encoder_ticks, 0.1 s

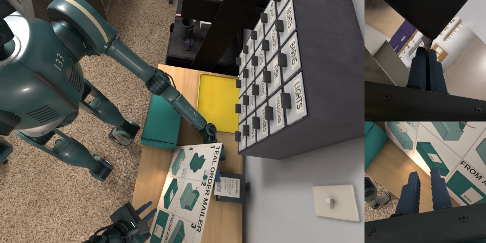R joints 96 55 -104 103 -70 43 -29, 509 -142 231, 25 60 -76, 92 -39 0, 16. L joints 48 10 -40 30 -43 42 6, 691 74 87, 61 -78 -14, 42 18 89, 2. Torso joints 368. Base. Camera 515 -87 917, -8 35 -93, 87 48 10
3143,2672,861,3221,1253,2536,1722,16,2592,2164,1595,2386,1553,2529,2121,2,368,0,0,2048

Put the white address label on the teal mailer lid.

3142,2671,861,3219,1254,2536,1722,16,2590,2167,1588,2390,1548,2523,2133,0,367,0,0,2048
